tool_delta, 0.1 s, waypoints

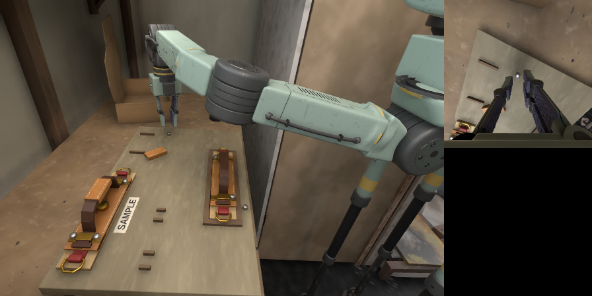R -153 359 719, 1 100 0, 90 -1 44, 20. Base. Camera 436, 3 53 84, 100 -6 0

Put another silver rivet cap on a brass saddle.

R500500507500500500500
